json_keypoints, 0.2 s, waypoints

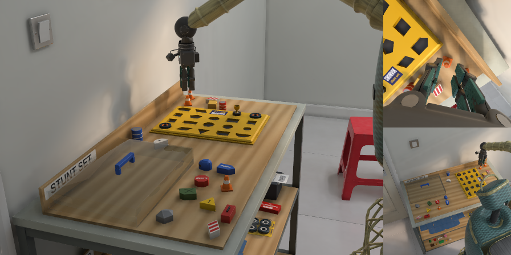R 881 -463 895, 0 0 -100, 44 -90 0, 31. Camera 295 1398 1512, 27 -88 -38, -96 -28 -3
{"arm": {"points": [880.4, -463.7, 1015.4, 869.4, -440.3, 895.4, 892.2, -486.5, 895.4]}}

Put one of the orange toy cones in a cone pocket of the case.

{"arm": {"points": [880.6, -463.0, 1010.9, 869.5, -439.6, 891.0, 892.3, -485.7, 890.9]}}
